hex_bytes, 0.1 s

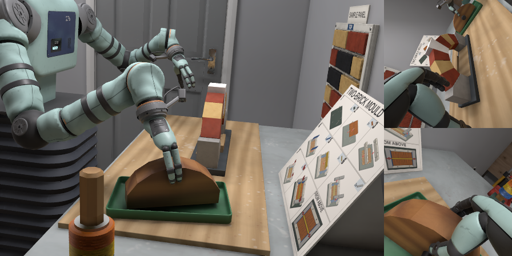R -17 313 765, 24 96 12, 23 6 -97, 44, tips 13 10 104, 17 67 105, 3 67 105. L -5 244 1408, 33 94 -8, -36 20 91, 74, tips 13 4 104, 18 -82 106, 4 -82 105. Base. Camera 1268, 2 27 96, 100 -6 0

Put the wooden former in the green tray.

7F38008218008008009F57F475582680184D80D7FD83F812800800800800800800165800800800800800800800800800800800800
